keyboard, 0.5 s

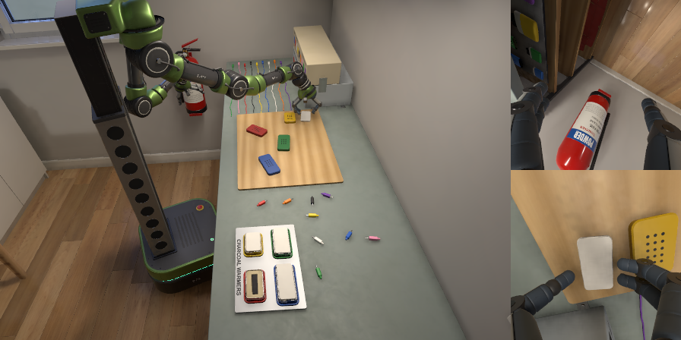R 207 918 1448, 0 100 0, -99 0 14, 54, tips 0 -36 134, 12 35 135, -12 35 135. L -429 948 1726, 18 88 44, -89 33 -30, 126, tips 0 75 145, 12 -74 147, -12 -74 147. Base. Camera 1813, -4 67 75, 100 6 0

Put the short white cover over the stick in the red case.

R> d1 f13
